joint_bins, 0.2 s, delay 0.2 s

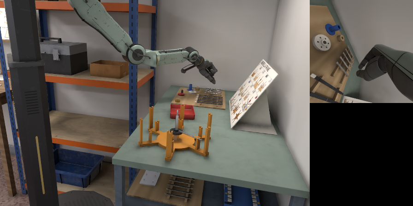R joints 2 39 55 14 -36 -64, 904 -9 105, 52 -38 -76, 71 70 14, 0, tips 20 43 149, 22 70 150, 8 53 90, -13 48 79. Torso joints 710. Base. Camera -175 -1171 470, 47 82 -32, 87 -49 3

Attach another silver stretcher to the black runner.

128 128 129 128 127 128 0 128 128 128 128 128 128 128 128 128 128 128 128 113 128 128 128
